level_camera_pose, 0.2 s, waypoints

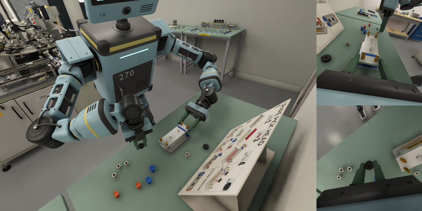R -120 511 406, 0 100 0, 91 0 40, 24. L 87 526 519, -69 37 -62, -66 0 75, 54. Base. Camera 1424, -5 60 80, 100 9 0
R470628351500600500591500540024 L522631380431537438434500575054 B500500500

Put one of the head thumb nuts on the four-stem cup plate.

R478622354500600500572500570000 L522631380431537438434500575044
